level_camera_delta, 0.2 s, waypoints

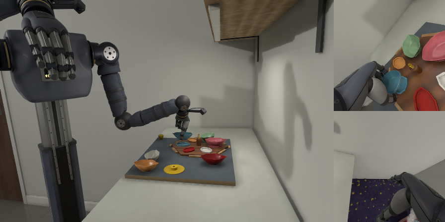R -224 -7 455, 0 100 -1, 63 0 -77, 96, tips 15 -12 123, 21 106 124, 4 106 125, -13 107 122, -28 104 102. L 66 347 1104, -20 98 5, -24 0 -97, 32, tips 15 -14 124, 15 -77 125, 6 -45 63, -10 -43 56, -22 -42 51. Base. Camera 1250, -1 19 98, 100 6 0

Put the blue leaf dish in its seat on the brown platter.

R500500501t500500500 L500510501500500500485t500488499i501512499m500501500r499501500l501500500 B500500500
